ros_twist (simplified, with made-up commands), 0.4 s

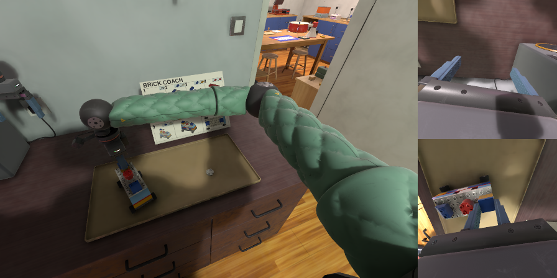R 618 207 119, 1 0 -100, 89 46 1, 31. L 775 520 261, 0 0 -100, 0 100 0, 110. Camera 145 -11 607, 73 -16 -66, -21 -98 1

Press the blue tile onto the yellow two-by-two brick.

right_twist: {linear: {x: 0.000, y: 0.000, z: 0.012}, angular: {x: 0.01, y: 0.02, z: 0.00}}
right_gripper: {position: 0.046}
left_twist: {linear: {x: 0.001, y: 0.000, z: -0.001}, angular: {x: 0.00, y: 0.00, z: 0.00}}
left_gripper: {position: 0.110}
